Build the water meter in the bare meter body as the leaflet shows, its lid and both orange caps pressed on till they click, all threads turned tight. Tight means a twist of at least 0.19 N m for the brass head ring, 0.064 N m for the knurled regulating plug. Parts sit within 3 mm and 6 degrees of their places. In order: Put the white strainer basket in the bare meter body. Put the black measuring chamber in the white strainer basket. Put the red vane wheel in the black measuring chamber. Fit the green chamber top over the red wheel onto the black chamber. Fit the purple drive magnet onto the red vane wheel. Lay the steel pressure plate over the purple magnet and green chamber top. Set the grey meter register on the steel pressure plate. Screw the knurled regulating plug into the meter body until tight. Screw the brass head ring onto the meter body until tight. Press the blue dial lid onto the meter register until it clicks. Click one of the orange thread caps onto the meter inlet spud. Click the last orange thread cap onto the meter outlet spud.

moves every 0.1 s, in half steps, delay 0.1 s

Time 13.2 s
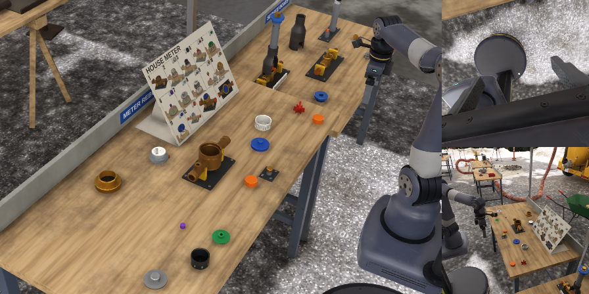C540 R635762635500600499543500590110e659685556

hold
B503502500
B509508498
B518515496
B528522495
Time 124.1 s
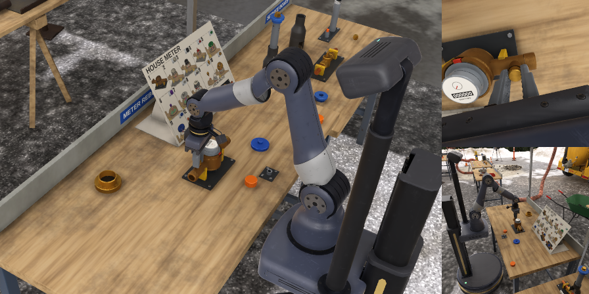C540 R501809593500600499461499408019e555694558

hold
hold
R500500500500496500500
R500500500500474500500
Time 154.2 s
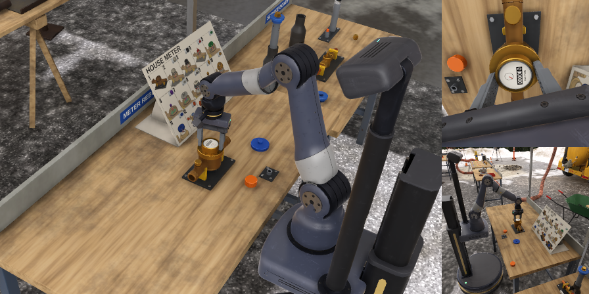C540 R510804610501600499407501537058e559695564

R503500500501610502500
R503500500501608502500
R503500500501610502500
R503500500501612502500
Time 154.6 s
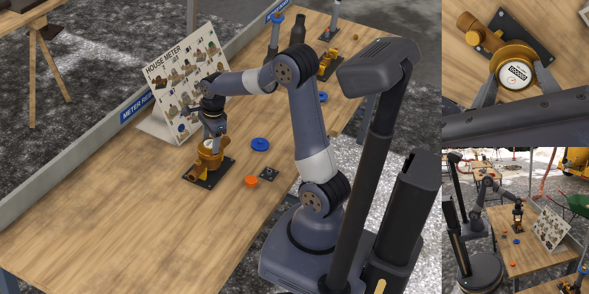C540 R510804610501600499465501594058e559695564

R503500500500610500500
R503500500500610500500
R503500500500610500500
R503500500500608500500
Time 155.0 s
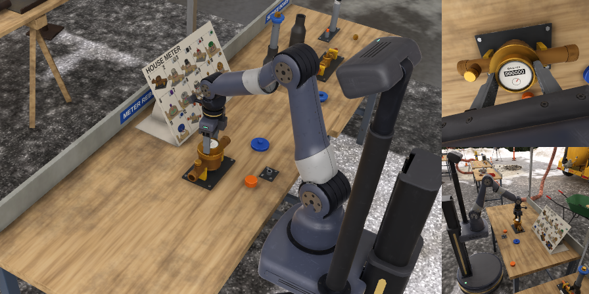C540 R510804610500600499545501589058e559695564

R503500500500612500500
R503500500500610500500
R502500499500608500500
R502500499500608500500
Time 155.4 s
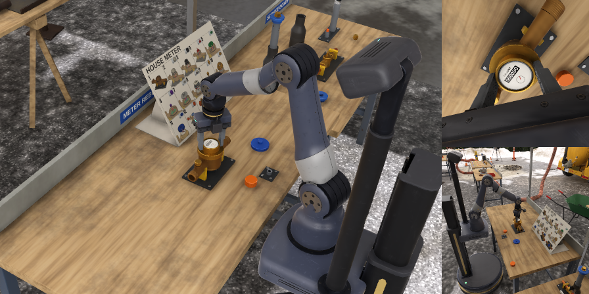C540 R510805611500600500596500526058e559694564

R502500499500610500500
R502500499500610500500
R502500499500610500500
R502500499500608500500
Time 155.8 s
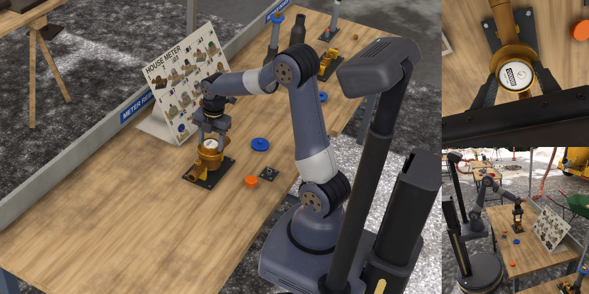C540 R510805611500600500584500446058e559694564

R502500499500610500500
R502500499500610500500
R502500499500608500500
R500500500500608500500
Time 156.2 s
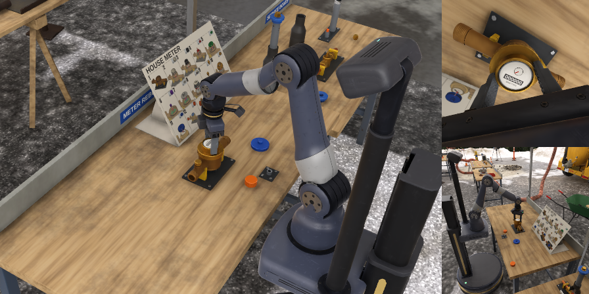C540 R510805610501600500518500402058e559694564

R500500500500600500500
R500500500500580500500
R501500502500554500500
R501500502500524500500
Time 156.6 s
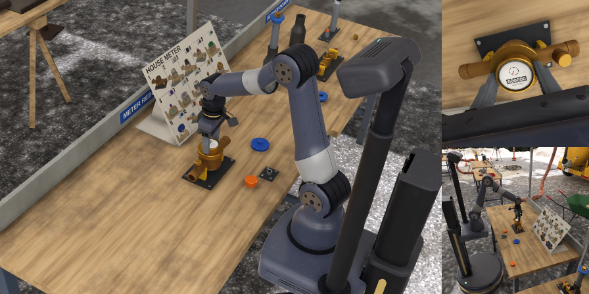C540 R510805610501600500452500412058e559695564

hold
hold
R500498500500500500510
hold
hold
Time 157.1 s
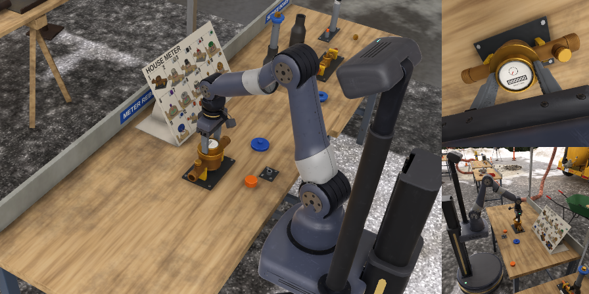C540 R510805610501600500447501415059e559695564

R503500500
R503500500500494500500
R502500499500470500500
R502500499500442500500
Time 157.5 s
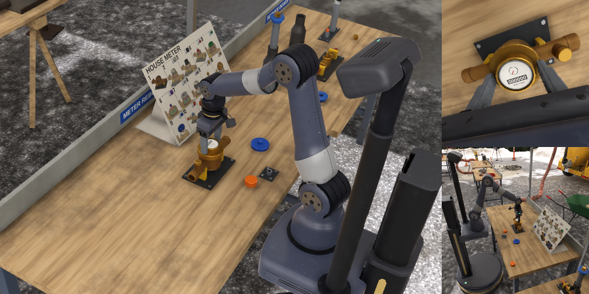C540 R510805611501600500448501414068e559695564

R502498499500416500500
R501498502500398500500
R501500502500392500500
R502500499500392500500
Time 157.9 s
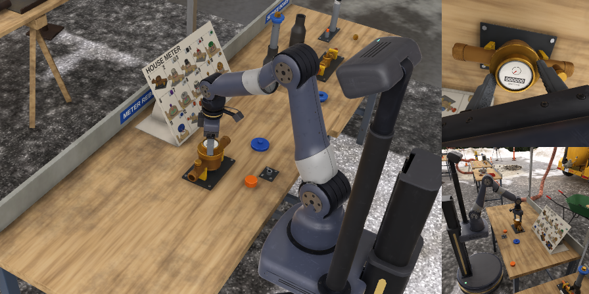C540 R510805610501600500506500400068e559694564

R502498499500392500500
R500498500500390500500
R500500500500392500500
R502500499500390500500
